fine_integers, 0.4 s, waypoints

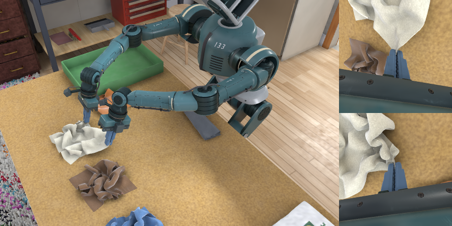R 674 -109 31, 27 6 -96, 3 -100 -6, 2. L 649 87 61, 39 2 -92, -92 -5 -39, 2. Base. Camera 871 916 999, -37 -62 -69, -86 51 1
67399,-10868,3137,-30504,-284,-4212,231,64866,8712,6073,-20501,19449,-3931,197,0,0,0

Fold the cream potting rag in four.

67118,-11594,7689,-29460,441,-5235,360,65203,9281,9539,-19816,19882,-4327,346,-1,-2,1
